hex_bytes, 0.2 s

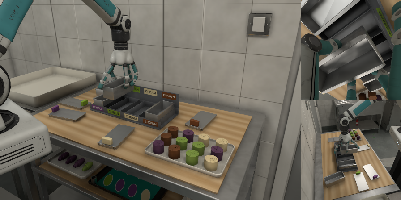R -128 348 1030, -2 100 -2, 85 0 -53, 59, tips 0 -38 146, 95 -31 142, 22 31 147, -21 31 146, -104 -33 136. Base. Camera 492, -1 39 92, 100 2 0

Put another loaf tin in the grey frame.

8C180B868800800800B7C8008008007CF8138188008008007F47F2800800800800800800800
